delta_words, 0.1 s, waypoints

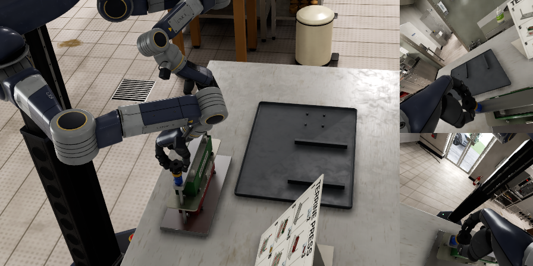R -151 909 974, 0 100 0, -88 0 47, 32, tips 14 20 125, 24 67 126, 6 68 126, -10 40 66, -21 39 59. L -79 909 1230, 0 100 0, -100 0 -4, 29, tips 15 -23 124, 24 -67 125, 6 -68 125, -10 -40 65, -21 -39 59. Base. Camera 1151, -6 64 77, 100 10 0

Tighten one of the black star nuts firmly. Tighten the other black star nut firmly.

R near 1 cw 48 close 19t503524494i499488496m499487495r500500496l501501496 L right 0 cw 28 close 16t502479494i498510498m500509496r500500495l501499496 B500500500
